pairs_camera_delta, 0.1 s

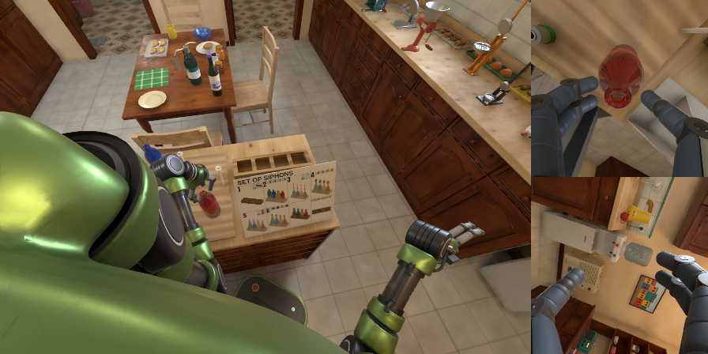R 606 195 626, 94 -8 34, 12 -82 -55, 80, tips 0 -49 146, 12 48 147, -12 48 147. L -250 64 823, -4 57 82, 73 -55 42, 47, tips 0 33 145, 12 -31 146, -12 -32 146. Base. Camera 934, 0 -53 -85

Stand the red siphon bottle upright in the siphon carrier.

R: grip=+1 thumb thumb_x=+0 thumb_y=+1 thumb_z=+0 index index_x=+0 index_y=+1 index_z=+0 middle middle_x=+0 middle_y=+1 middle_z=+0 | L: position x=+0 y=+5 z=+8 rotation rx=+0.1 ry=-0.2 rz=-0.1 grip=+1 thumb thumb_x=+0 thumb_y=-1 thumb_z=+0 index index_x=+0 index_y=+0 index_z=+0 middle middle_x=+0 middle_y=+0 middle_z=+0 | base forward=+0 left=+0 turn_left=+0.0
